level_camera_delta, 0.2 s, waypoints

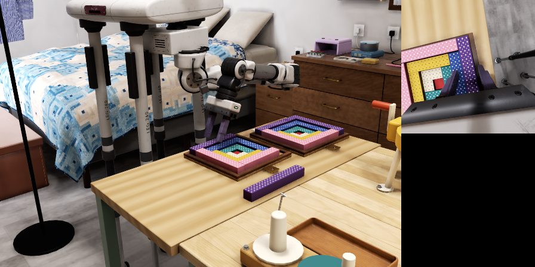R 21 479 1258, -32 90 -28, -66 0 75, 46. Camera 1391, -1 35 94, 100 4 0

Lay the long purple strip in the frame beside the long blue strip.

R509477484500500500500
